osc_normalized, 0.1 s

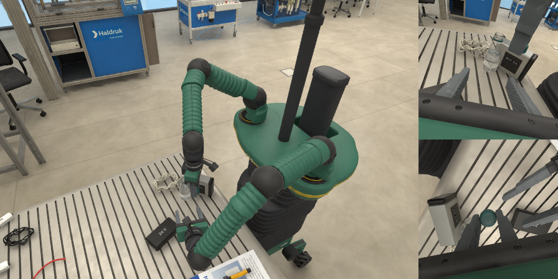R 469 6 168, 0 0 -100, 64 77 1, 31. L 524 50 110, -23 -88 -42, -97 25 0, 72. Base. Camera 728 604 1009, -36 -66 -66, -88 47 1

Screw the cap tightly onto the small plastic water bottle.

[0.004, -0.131, 0.007, -0.004, -0.007, 0.070, 1.00, -0.036, -0.118, -0.045, 0.001, -0.001, -0.055, -0.31, 0.000, 0.000, 0.000]
